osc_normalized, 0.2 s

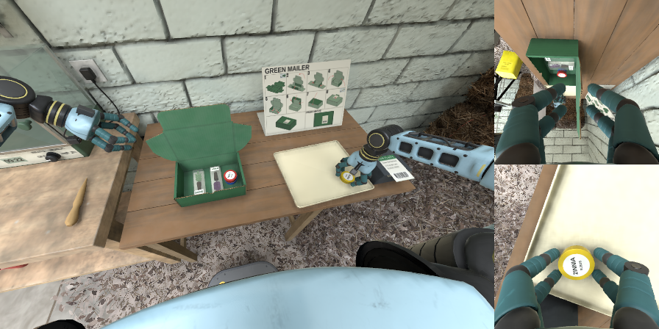R 385 -492 21, 0 0 -100, 85 52 0, 47, tips 18 -31 130, 19 32 131, -19 32 131, -19 -31 131. L 554 260 231, 2 -71 -71, 100 3 0, 30, tips 18 23 131, 19 -23 131, -19 -23 131, -19 23 131. Base. Head -12 54. Camera 125 -16 593, 57 -12 -81, -21 -98 0

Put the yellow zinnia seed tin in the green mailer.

[0.000, 0.000, 0.000, 0.000, 0.000, 0.000, 0.30, 0.000, 0.021, 0.006, 0.000, -0.024, 0.000, 0.000, -0.025, 0.000, 0.000, 0.025, 0.000, 0.000, 0.000, 0.000, 0.000, 0.000, 0.000, 0.46, 0.000, 0.000, 0.000, 0.000, 0.000, 0.000, 0.000, 0.000, 0.000, 0.000, 0.000, 0.000, 0.000, 0.000, 0.000, 0.000, 0.000]
